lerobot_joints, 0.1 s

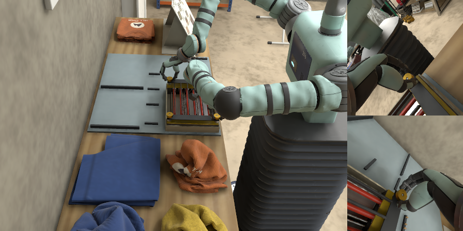R joints 106 58 -129 110 54 -52 129, 527 -241 82, 0 -1 -100, 98 -18 1, 22, tips 6 20 104, 20 55 105, 5 56 105. L joints 86 22 -86 84 152 -109 -80, 346 0 81, -1 0 -100, 98 -17 -1, 19, tips 23 -26 104, 20 -57 105, 4 -57 105. Torso joints 258. Base. Camera 563 979 927, -4 -75 -66, -100 1 5
{"right_j1.pos": 106.4, "right_j2.pos": 58.2, "right_j3.pos": -129.2, "right_j4.pos": 109.7, "right_j5.pos": 53.7, "right_j6.pos": -52.3, "right_j7.pos": 129.2, "right_grip.pos": 28, "right_thumb_x.pos": 6.3, "right_thumb_y.pos": 20.4, "right_thumb_z.pos": 103.9, "right_index_x.pos": 19.7, "right_index_y.pos": 55.3, "right_index_z.pos": 104.8, "right_middle_x.pos": 5.5, "right_middle_y.pos": 55.7, "right_middle_z.pos": 105.3, "left_j1.pos": 85.8, "left_j2.pos": 21.9, "left_j3.pos": -86.2, "left_j4.pos": 84.0, "left_j5.pos": 152.2, "left_j6.pos": -108.8, "left_j7.pos": -79.7, "left_grip.pos": 23, "left_thumb_x.pos": 23.2, "left_thumb_y.pos": -25.9, "left_thumb_z.pos": 103.6, "left_index_x.pos": 20.1, "left_index_y.pos": -56.6, "left_index_z.pos": 105.4, "left_middle_x.pos": 4.4, "left_middle_y.pos": -57.4, "left_middle_z.pos": 104.6, "t1.pos": 258.3, "forward.pos": 0.0, "left.pos": 0.0, "turn_left.pos": 0.0}

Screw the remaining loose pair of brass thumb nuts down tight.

{"right_j1.pos": 106.4, "right_j2.pos": 58.2, "right_j3.pos": -129.2, "right_j4.pos": 109.7, "right_j5.pos": 53.7, "right_j6.pos": -52.2, "right_j7.pos": 129.1, "right_grip.pos": 32, "right_thumb_x.pos": 7.2, "right_thumb_y.pos": 19.0, "right_thumb_z.pos": 103.6, "right_index_x.pos": 19.6, "right_index_y.pos": 57.5, "right_index_z.pos": 105.0, "right_middle_x.pos": 4.7, "right_middle_y.pos": 55.8, "right_middle_z.pos": 105.4, "left_j1.pos": 85.9, "left_j2.pos": 21.7, "left_j3.pos": -86.3, "left_j4.pos": 83.9, "left_j5.pos": 152.2, "left_j6.pos": -108.9, "left_j7.pos": -79.7, "left_grip.pos": 29, "left_thumb_x.pos": 21.0, "left_thumb_y.pos": -23.5, "left_thumb_z.pos": 103.5, "left_index_x.pos": 20.2, "left_index_y.pos": -58.1, "left_index_z.pos": 105.6, "left_middle_x.pos": 4.4, "left_middle_y.pos": -58.4, "left_middle_z.pos": 104.6, "t1.pos": 258.4, "forward.pos": -0.1, "left.pos": 0.1, "turn_left.pos": 0.0}
